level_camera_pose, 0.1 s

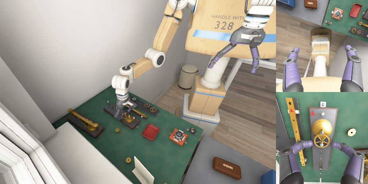R -89 584 489, 0 100 0, -62 0 -78, 46, tips 0 -32 130, 0 31 130. L 364 257 449, 0 100 0, -95 0 31, 126, tips 0 75 146, 0 -74 147. Base. Camera 1448, -2 64 77, 100 2 0
R478646372500600500438500422046t500500500i500500500 L591564362500600500405500531126t500500500i500500500 B500500500

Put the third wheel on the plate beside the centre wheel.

R480641373500600501438500422046
